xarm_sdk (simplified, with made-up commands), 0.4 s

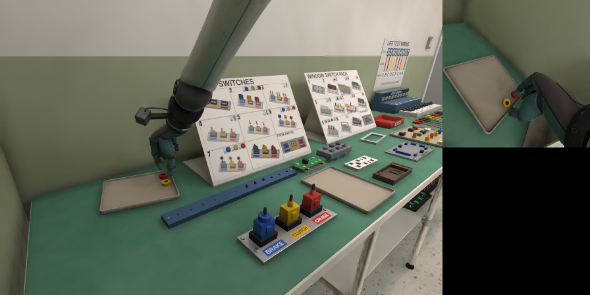R 694 -199 55, 0 0 -100, 98 -21 0, 18, tips 15 24 125, 15 70 125, 6 44 74, -10 40 66, -21 39 60. Base. Camera 265 191 330, 50 -78 -36, -84 -54 0
arm.set_servo_cartesian([693.6, -199.4, 54.6, 179.8, 0.0, 77.8])
arm.set_gripper_position(160)
arm.move_thumb(14.7, 23.5, 124.7)
arm.move_index(15.1, 69.6, 125.2)
arm.move_middle(6.1, 43.5, 74.2)
arm.move_ring(-10.0, 40.3, 66.2)
arm.move_little(-21.5, 38.9, 59.6)
base.move(0.0, 0.0, 0.0)

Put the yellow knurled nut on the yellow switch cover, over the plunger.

arm.set_servo_cartesian([693.1, -199.7, 19.7, 179.9, 0.0, 77.8])
arm.set_gripper_position(157)
arm.move_thumb(14.9, 23.6, 124.7)
arm.move_index(14.8, 69.3, 125.2)
arm.move_middle(6.0, 43.7, 74.6)
arm.move_ring(-10.0, 40.3, 66.3)
arm.move_little(-21.2, 38.9, 59.7)
